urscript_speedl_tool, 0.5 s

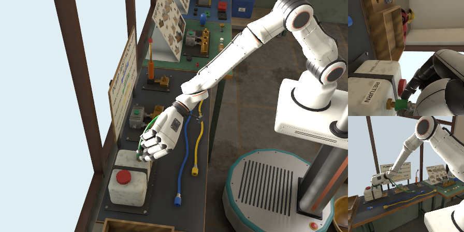R -74 951 735, -76 64 -7, 1 -10 -99, 4, tips 16 52 176, 23 89 177, 9 65 88, -15 61 79, -31 60 72. Camera 1115, 3 72 70, 100 -4 0

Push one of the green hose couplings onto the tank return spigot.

speedl(in_tool([0.001, 0.000, 0.001, 0.00, 0.00, 0.00]), a=5)
rq_move(255)
set_thumb([0.003, 0.022, -0.010])
set_index([0.003, -0.022, -0.008])
set_middle([0.000, 0.000, 0.000])
set_ring([0.000, 0.000, 0.000])
set_little([0.000, 0.000, 0.000])
